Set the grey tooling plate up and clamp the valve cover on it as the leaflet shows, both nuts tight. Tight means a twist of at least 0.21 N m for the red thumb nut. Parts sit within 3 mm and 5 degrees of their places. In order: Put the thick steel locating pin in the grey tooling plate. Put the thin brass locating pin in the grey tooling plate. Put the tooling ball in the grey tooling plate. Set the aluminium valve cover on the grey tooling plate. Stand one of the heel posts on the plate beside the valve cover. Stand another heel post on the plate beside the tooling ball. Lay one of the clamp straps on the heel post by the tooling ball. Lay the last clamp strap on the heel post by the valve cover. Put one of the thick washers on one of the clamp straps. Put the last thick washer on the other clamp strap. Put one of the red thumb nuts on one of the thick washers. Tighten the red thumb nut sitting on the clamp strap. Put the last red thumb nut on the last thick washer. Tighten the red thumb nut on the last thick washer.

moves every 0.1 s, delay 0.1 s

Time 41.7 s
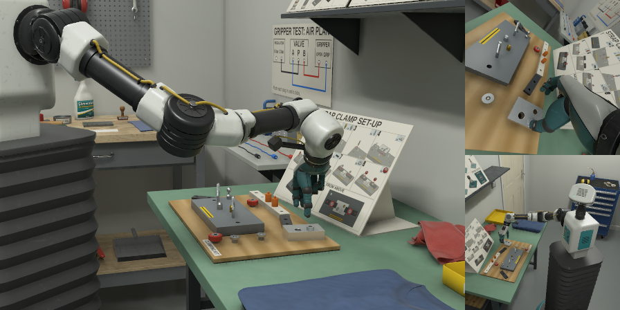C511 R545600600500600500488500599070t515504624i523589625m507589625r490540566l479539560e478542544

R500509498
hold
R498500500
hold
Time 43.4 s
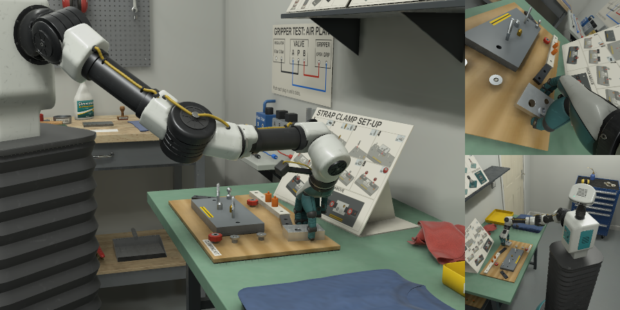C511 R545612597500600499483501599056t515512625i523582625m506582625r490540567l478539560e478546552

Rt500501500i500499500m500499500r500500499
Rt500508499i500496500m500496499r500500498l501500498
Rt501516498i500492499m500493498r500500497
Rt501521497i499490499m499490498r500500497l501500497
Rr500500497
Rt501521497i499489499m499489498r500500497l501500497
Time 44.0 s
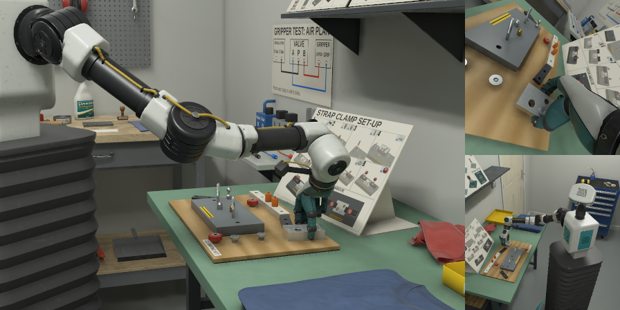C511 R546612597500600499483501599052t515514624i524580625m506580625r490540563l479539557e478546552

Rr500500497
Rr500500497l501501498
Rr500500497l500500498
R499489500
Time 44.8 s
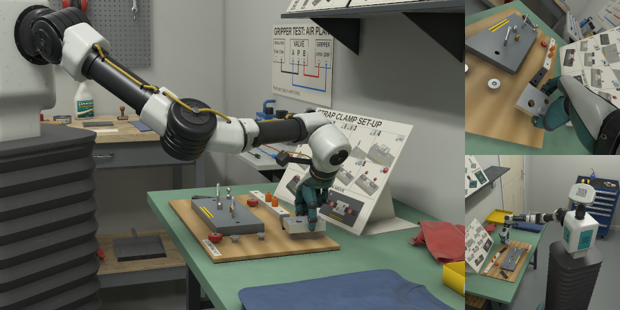C511 R546602597500600499483501599051t515514625i523580625m506580625r490540557l479540552e479541545

R488460514500517500500
R481472523500525500500
R477486526500527500500r500502499l500501499
R476495527501528500500
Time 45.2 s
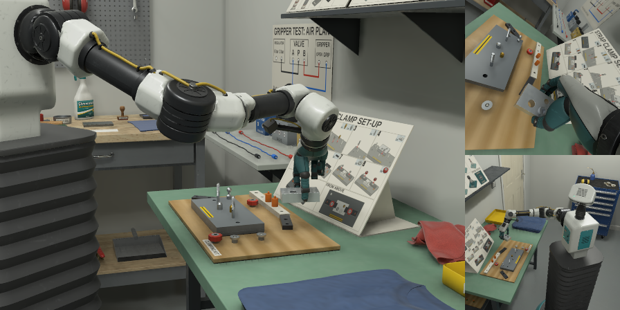C511 R542589602501600498504501600051t515514625i523580625m506579625r490541557l478541552e478532533

R476498526501527500500
R474498524501526500500
R472499523501526500500
R471498521501526500500
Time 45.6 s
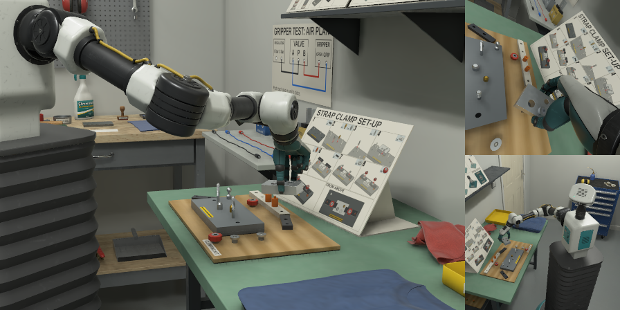C511 R532588612500600499540501591051t515514625i523580625m506579625r490543556l478541551e474531527

R468498519501526500500
R466498517500524500500
R464498517500524500500
R465498516499523500500
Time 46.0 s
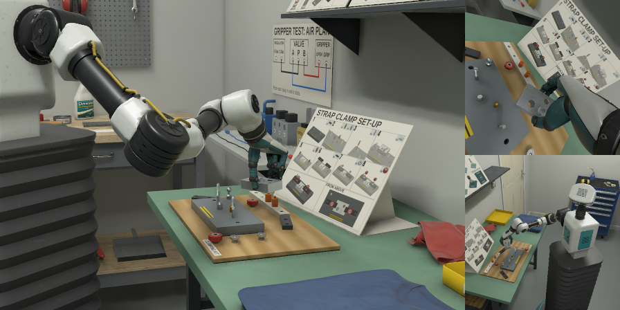C511 R519589620500600500570500571051t515514625i523580625m506579625r490543556l478541551e463552533

R465498515499522500500
R465499514499520500500
R467507513499519500500
R472516511499516500500
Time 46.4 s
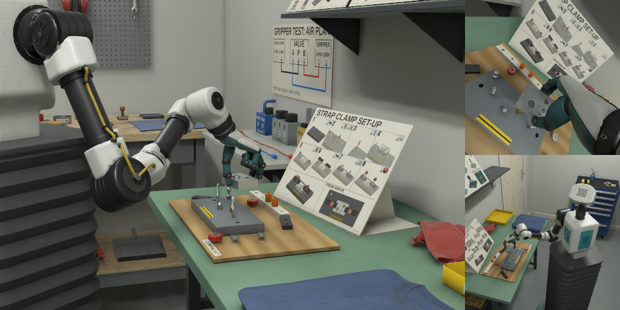C511 R504588627500600501591500542051t515514625i524580625m506579625r490543556l478541551e434579563

R481523507499510500500
R491523503499504500500
R497517500
R499508500
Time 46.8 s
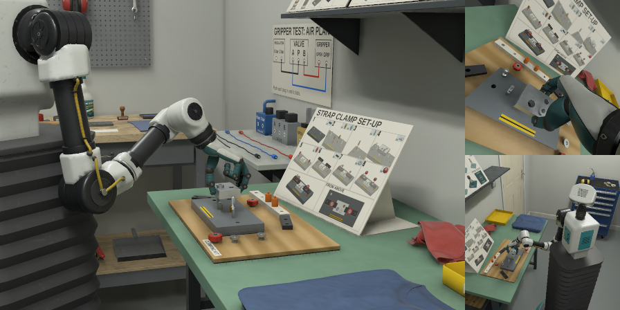C511 R497598629500600500595500531051t515514625i524580625m506579625r490543556l478541551e422582570

R499501501500500500500
R499499501
hold
R499498501
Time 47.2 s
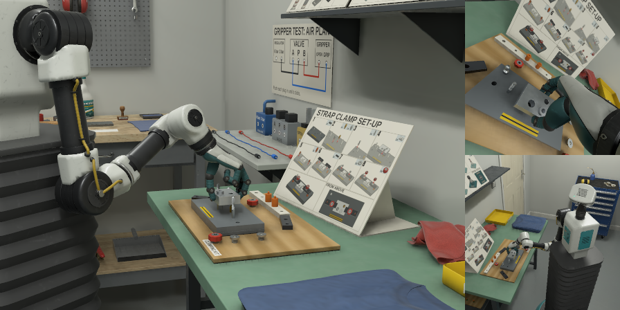C511 R497599629500600500595500530051t515514625i524580625m506579625r490543556l478541551e421582570

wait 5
R499498501
hold
hold
hold
R500499501500501500500
R501500501500502500500
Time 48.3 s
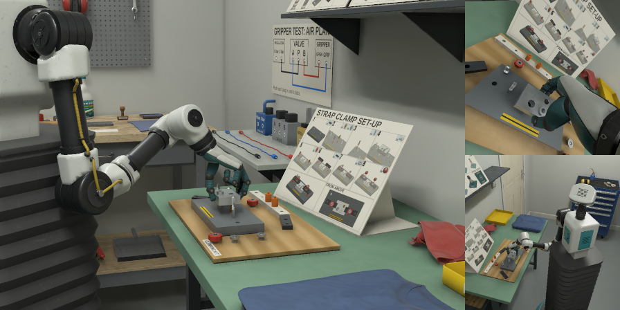C511 R497599629500600500595500530051t515514625i524580625m506579625r490543556l478541551e421582570

R500502501
R500503501
R499503501
R499502500
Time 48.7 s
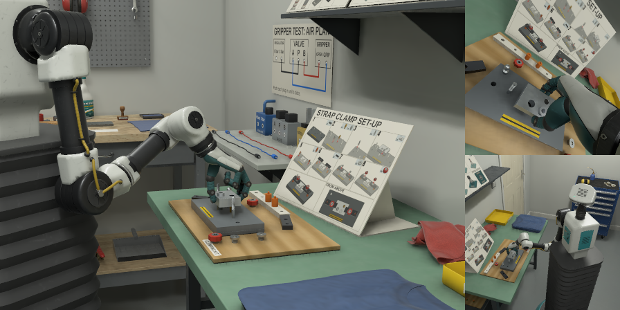C511 R498601629500600499596500529051t515514625i524580625m506579625r490543556l478541551e421582570

R499501500
hold
hold
hold
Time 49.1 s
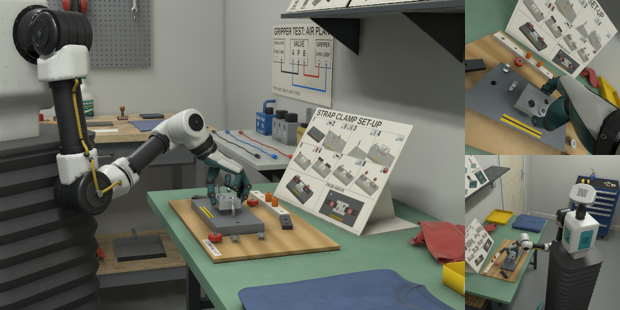C511 R498602629500600500596500529051t515514625i524580625m506579625r490543556l478541551e421582570

R499504501
R499511501t502516498i499492499m500493499
R498510500t501505500i500497500m500497500
Rt500499500i500501500m500501500
R499498501t499497500i500503500m500503500
